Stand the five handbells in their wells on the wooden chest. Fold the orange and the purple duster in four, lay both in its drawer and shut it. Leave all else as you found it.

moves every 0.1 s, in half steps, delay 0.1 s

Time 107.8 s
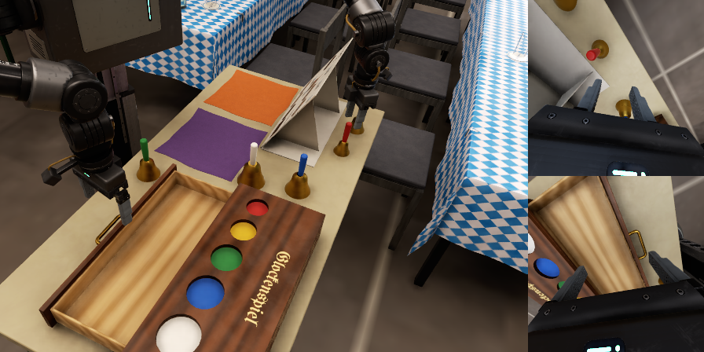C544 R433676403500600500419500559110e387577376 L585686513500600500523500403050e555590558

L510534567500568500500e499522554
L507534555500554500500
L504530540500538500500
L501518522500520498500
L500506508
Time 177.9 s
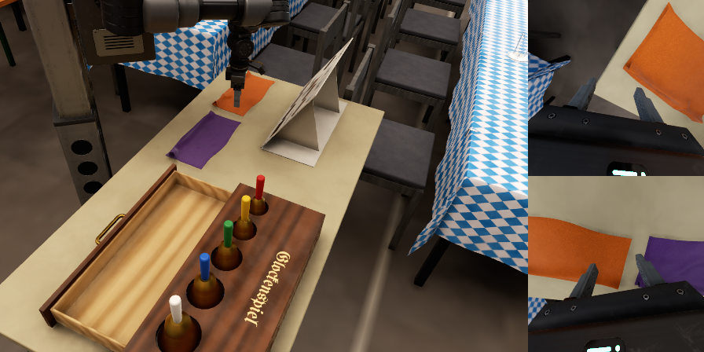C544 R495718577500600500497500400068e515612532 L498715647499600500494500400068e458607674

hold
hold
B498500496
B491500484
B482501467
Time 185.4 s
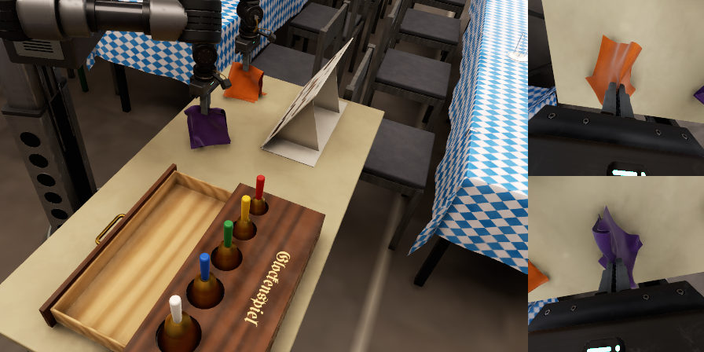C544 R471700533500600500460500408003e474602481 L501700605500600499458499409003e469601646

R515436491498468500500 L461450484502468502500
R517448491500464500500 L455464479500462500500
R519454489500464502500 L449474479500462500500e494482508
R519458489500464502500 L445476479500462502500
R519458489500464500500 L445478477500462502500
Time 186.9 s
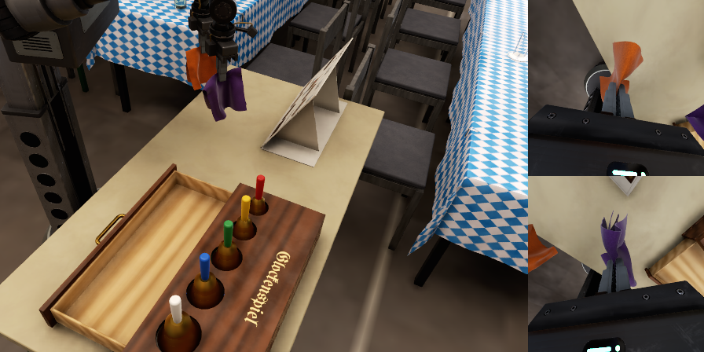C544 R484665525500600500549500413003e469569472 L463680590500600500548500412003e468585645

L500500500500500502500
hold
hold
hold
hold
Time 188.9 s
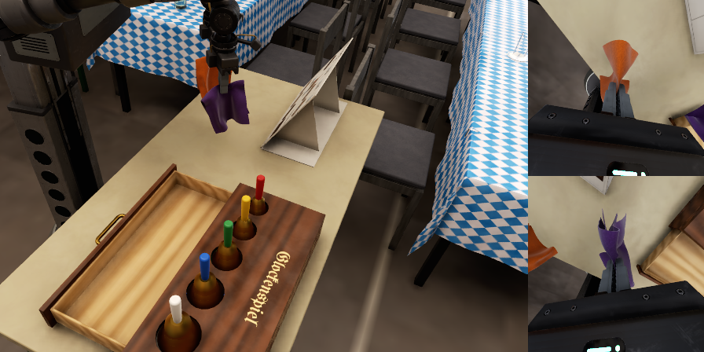C544 R487666507500600500535500406003e465569458 L475680574499600500535500406003e486585630

B518499430
B519499426
R498500498 B521498422
B521498420
B521498421
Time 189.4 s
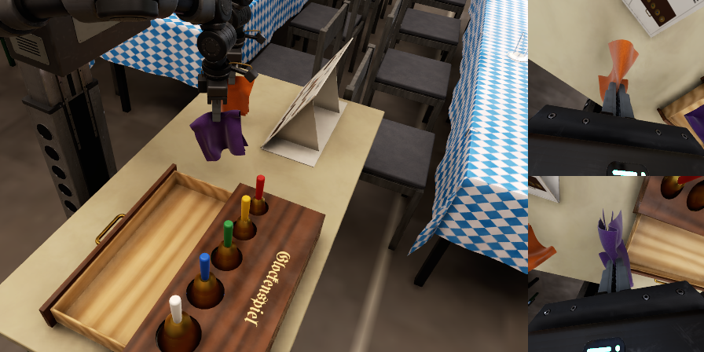C544 R484666472500600500508500400003e450569432 L492680540499600500508500400003e517585592

B520498424
B519498426
B518499430
B517499434
B515499442
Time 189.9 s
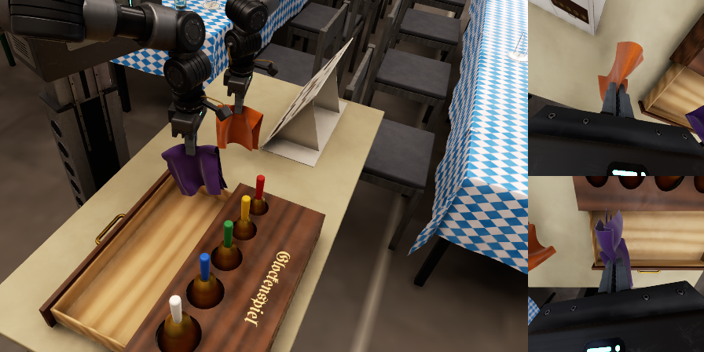C544 R471666440500600500480500402003e427569410 L498680503499600500480500402003e537585545

B514499448
R500498502 B512499457
B508499467
L500500504 B505499477
B503499488
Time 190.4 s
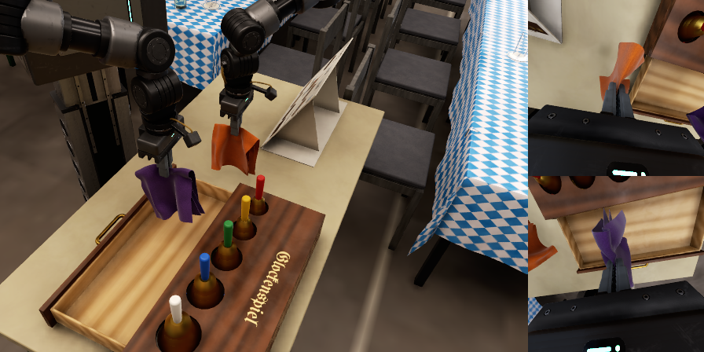C544 R460666422500600501464500407003e411569400 L497680480499600501464500407003e543585512

R502498504 L500500506
hold
hold
hold
hold
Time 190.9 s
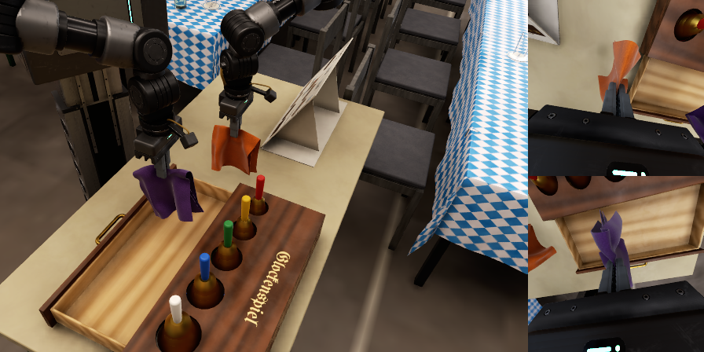C544 R460666422500600500463500407003e409569399 L497680479499600500463500407003e543585509

B500500500
hold
hold
hold
hold
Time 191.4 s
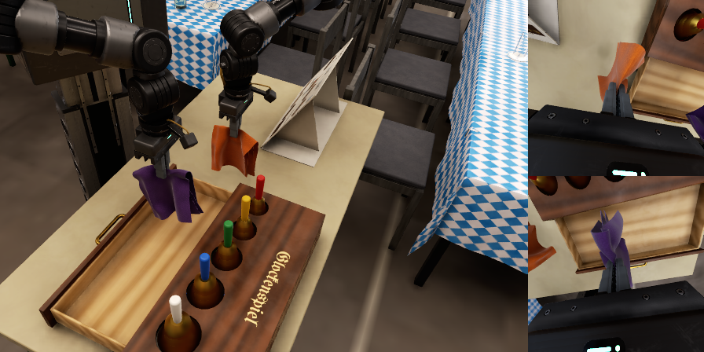C544 R460666422500600500463500407003e409569399 L497680479499600500463500407003e543585509

hold
hold
hold
hold
hold
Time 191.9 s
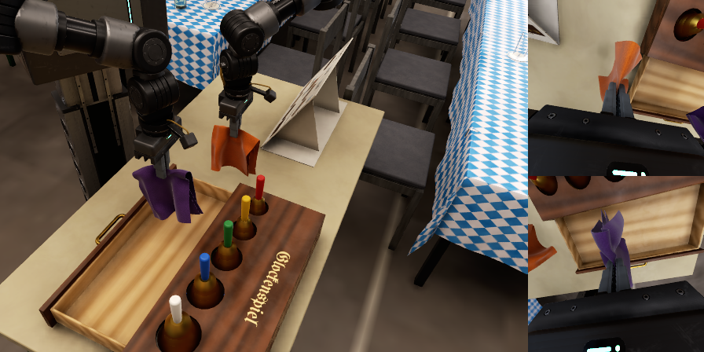C544 R460666422500600500463500407003e409569399 L497680479499600500463500407003e543585509

hold
hold
hold
hold
hold
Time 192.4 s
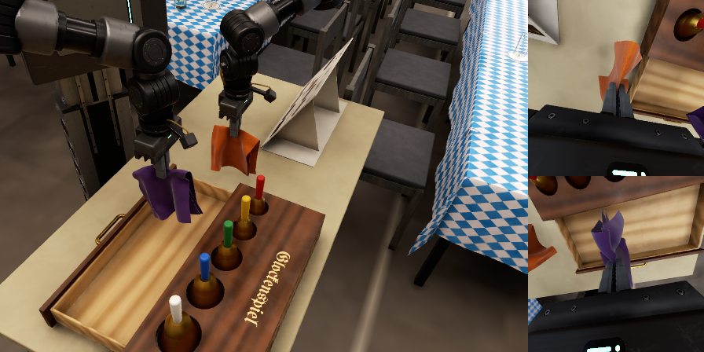C544 R460666422500600500463500407003e409569399 L497680479499600500463500407003e543585509

hold
hold
hold
hold
hold
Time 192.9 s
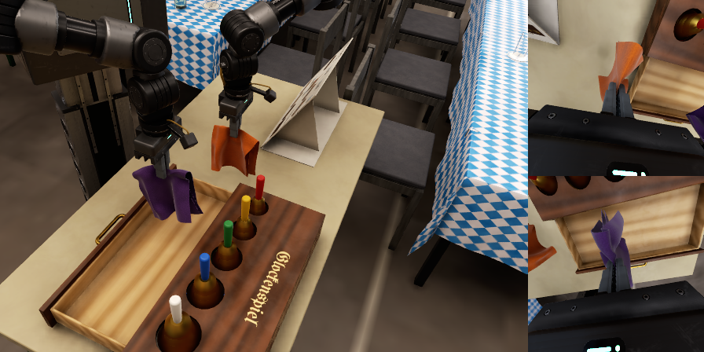C544 R460666422500600500463500407003e409569399 L497680479499600500463500407003e543585509

hold
hold
hold
R498502498 L498476492
R496504496 L495450478
R491510489 L491430457
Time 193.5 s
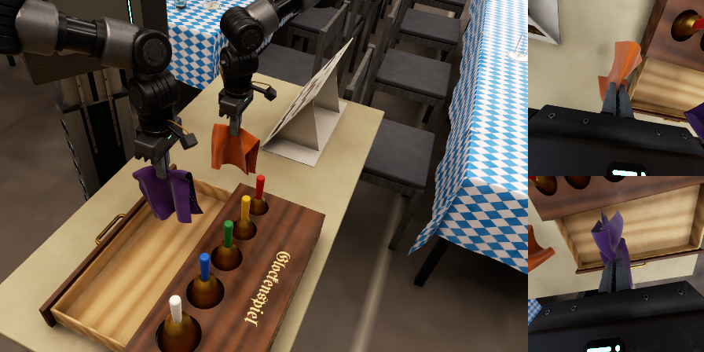C544 R460666421500600500463500407003e409570399 L497677478499600500463500407003e543584509

R487518483 L484422439
R485524479500502500500 L476422426e458432459
R483528475 L465432424500502500500e445422451
R480534469500502498500 L448452427500502498500e436438436
R476540466 L432476434500502498500e438470426
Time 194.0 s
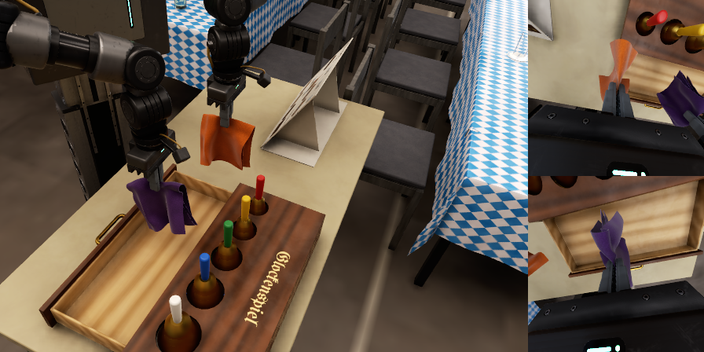C544 R456672416500600500462500408003e406573396 L490658461500600500462500408003e533566501

R478540469500502500500 L427520451e449510423
R483536475 L434562472500502500500
R491532485 L453592489
R496528492 L472602496
R496528494498502500500 L484602497
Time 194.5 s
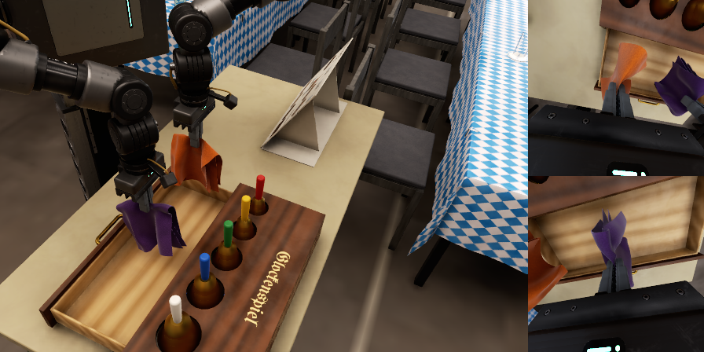C544 R451682410500600501461500408003e402580391 L474670452500600501461501408003e520571481

R495532490 L490602493
R491550479 L489594481
R486570467 L486584469
R481570455 L481570453
R475562442 L476560440
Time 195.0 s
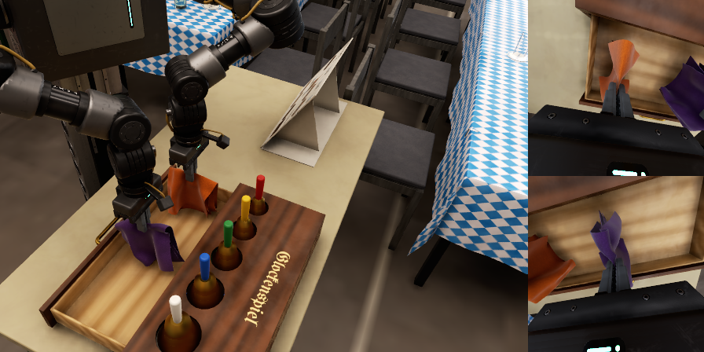C544 R449695404500600500460500408003e402589389 L470695447500600501461501408003e517593472

R472552434 L472550436
R470546430 L470546432
R470540428e463540480 L468540428
R470536428 L470536428
R474530438 L474528436
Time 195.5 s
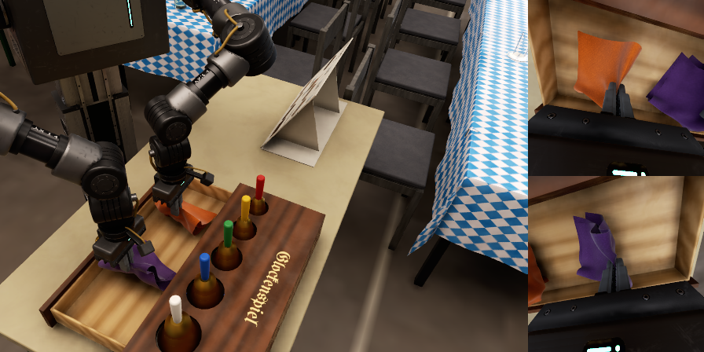C544 R441708386500600500460500408003e394600384 L462708429500600501461501408003e503605463

R479522453 L481520453
R489508475 L489510475
R496502494
hold
L502498500
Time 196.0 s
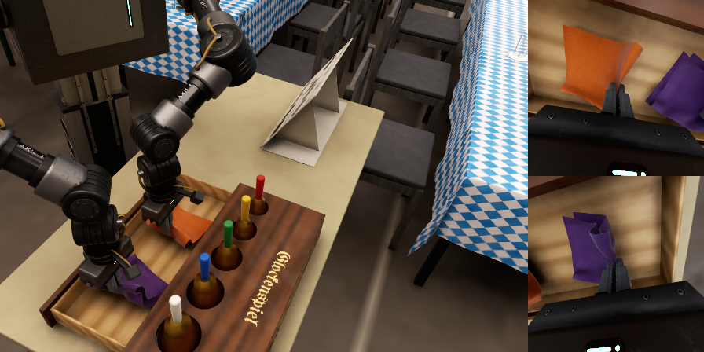C544 R437712378500600500460500408003e389604382 L459712420500600501461501408003e493610458

hold
hold
hold
R497498488500500500531e488506497 L495500488500500500532
R491498475e480516493 L489500475
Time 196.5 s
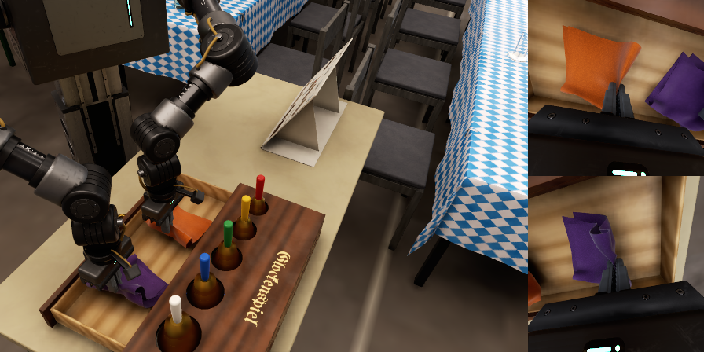C544 R437712377500600500460500408003e389604382 L459712420500600500461500408003e493610458

R486500467e482512493 L486500467
R484498465e484500495 L484496465
R486482469e488486493 L486482471
R489464481500502500500 L493464482
R493450512500518500500 L504454508
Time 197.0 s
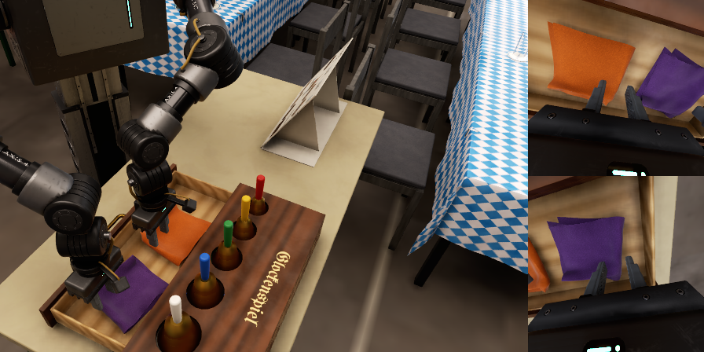C544 R434710369500600500460500408034e385605380 L455710412500600501461501408035e485610455

R491448548500536500466 L516454539498500500535
R487466577500554500500 L528458566
R482490597500568500500 L537462584
R478504605502574502500e490514495 L538466593e580466541
R472510602502574502500e498522500 L536470592e570466542
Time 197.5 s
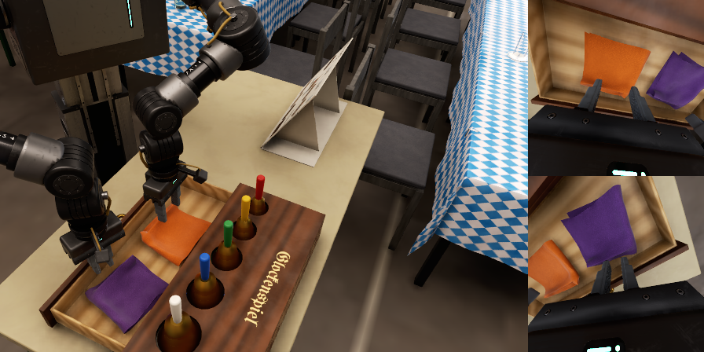C544 R430702386501600500425500434012e379601378 L461698426500600499461499408057e499601461

R466514600502576500500e496528500 L536470592
R462516598500576500500e500538502 L536468592
R456522594500576502500e508538504 L536470592
R454526591502576500500 L539470591
R453542585502574500500 L539472591
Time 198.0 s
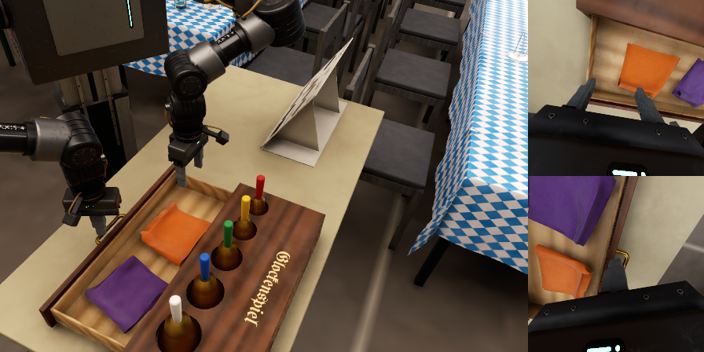C544 R421706412500600500400500498000e379609378 L472690450500600499461499408070e518592473

R457554574502568500500 L533474582
R469558548500546502500 L521482555
R482554525500522502500 L510490529
R494534508500508500500 L503498510
L502500502
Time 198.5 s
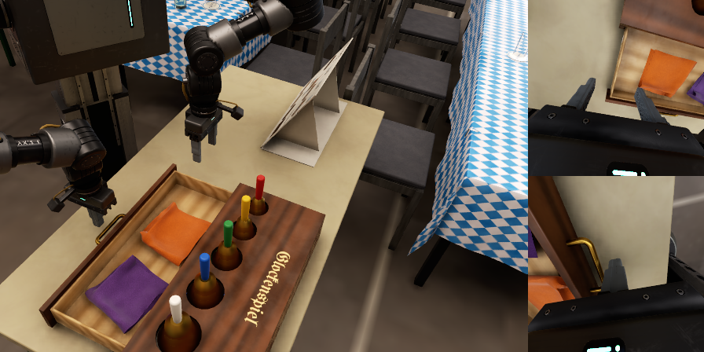C544 R413720427500600500408500539000e381624382 L478685466500600499461499408070e528588484

L500500500502500500500
hold
hold
R500500500
hold
hold
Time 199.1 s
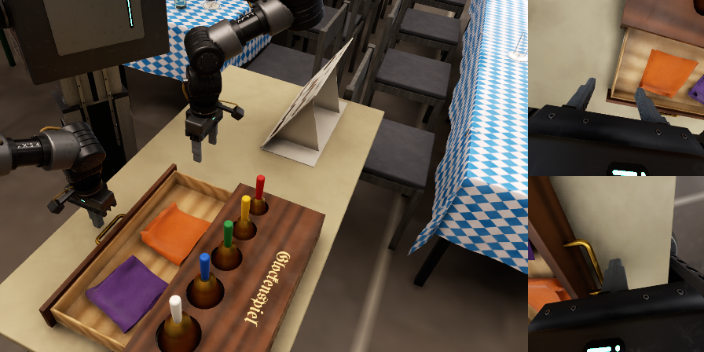C544 R413720426500600500408500539000e381625382 L478685466500600500461500408070e528588484

R500500500
hold
hold
R514500493
R531500486
R547500481
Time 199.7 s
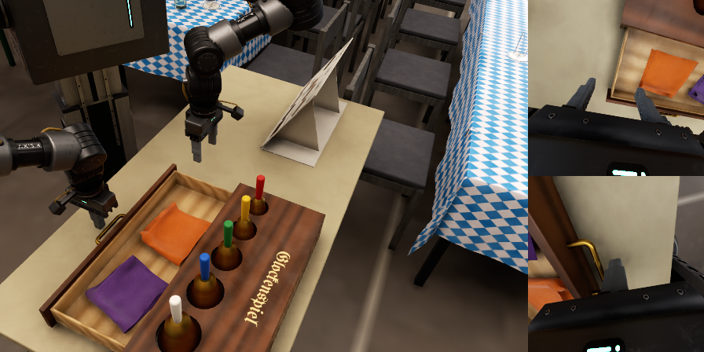C544 R415720425500600500408500539000e381625382 L478685465500600500461500408070e528588484

R557500477
R570500472
R576500469e539486512
R578498469e543482515
R578498467
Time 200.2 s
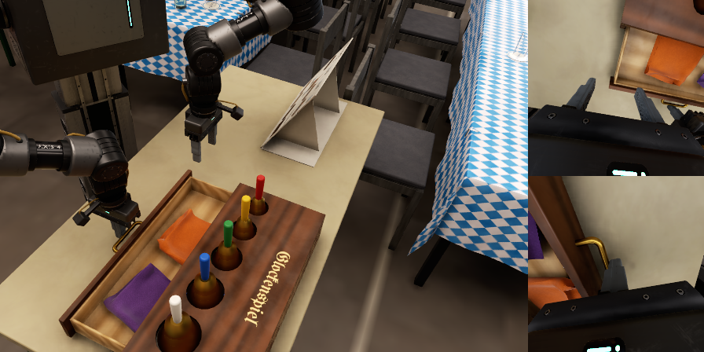C544 R431720418500600500408500539000e388623384 L478685466500600500461500408070e528588484

R578498467
R578498469
R576498469
R570498470
R558498475
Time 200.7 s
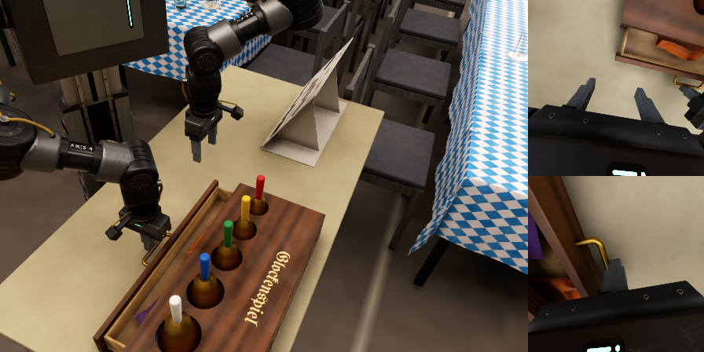C544 R452720409500600500408499539000e403621392 L478685466500600500461500408070e528588484

R545498481
R539498484
R535498486
R527498490
R518498493
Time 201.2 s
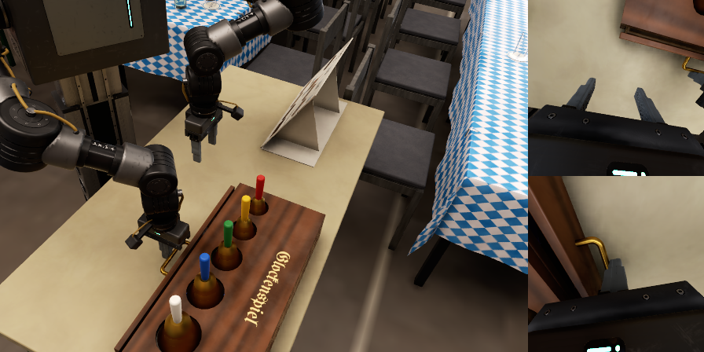C544 R461720406500600500408500539000e409621396 L478685465500600500461500408070e528588484

R512498495
R510498495
R512498495
R512498495
R512498495
